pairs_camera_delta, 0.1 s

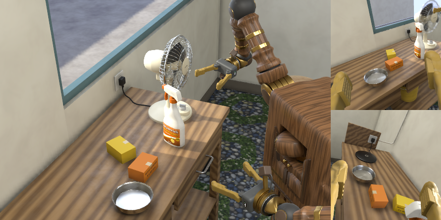R 166 -120 1782, -74 45 -51, -68 -48 56, 100. L 183 185 1275, -55 -37 75, 82 -41 40, 100. Camera 1190, -3 -85 -53

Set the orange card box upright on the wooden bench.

R: position x=-35 y=+38 z=-21 rotation rx=+5.8 ry=+0.8 rz=-6.3 | L: position x=+0 y=+0 z=+0 rotation rx=+0.0 ry=-0.1 rz=-0.1
